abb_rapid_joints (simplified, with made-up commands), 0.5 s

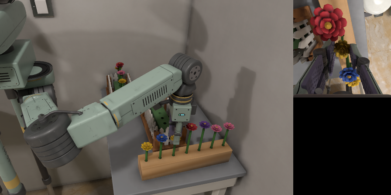R joints 78 104 -75 99 -74 102 -142, 663 -217 156, 0 0 -100, -22 -97 0, 26. Torso joints 604. Camera 432 -716 662, 21 81 -55, 97 -23 3
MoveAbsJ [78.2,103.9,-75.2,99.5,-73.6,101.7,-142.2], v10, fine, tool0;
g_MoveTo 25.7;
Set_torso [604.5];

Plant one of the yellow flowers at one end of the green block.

MoveAbsJ [74.4,110.6,-69.8,90.9,-67.9,108.4,-143.2], v200, fine, tool0;
g_MoveTo 21.9;
